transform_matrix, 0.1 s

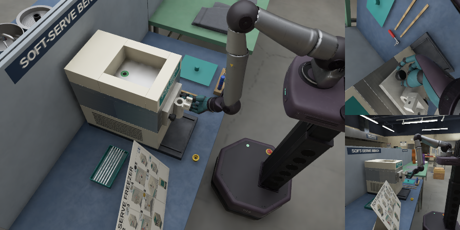R 534 89 254, 100 -4 -3, -4 -34 -94, 11, tips -2 29 125, 32 64 125, 6 45 70, -10 42 62, -21 41 56. Base. Camera 405 802 1188, 14 -53 -83, -95 -31 4
matrix: -0.032 -0.039 0.999 0.534 -0.939 -0.342 -0.043 0.089 0.343 -0.939 -0.025 0.254; gripper: 0.011; thumb: -0.002 0.029 0.125; index: 0.032 0.064 0.125; middle: 0.006 0.045 0.070; ring: -0.010 0.042 0.062; little: -0.021 0.041 0.056
base: 0.000 0.000 0.000

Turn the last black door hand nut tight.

matrix: -0.032 -0.039 0.999 0.534 -0.939 -0.342 -0.043 0.089 0.343 -0.939 -0.025 0.255; gripper: 0.000; thumb: 0.008 0.044 0.123; index: 0.026 0.050 0.121; middle: 0.006 0.045 0.069
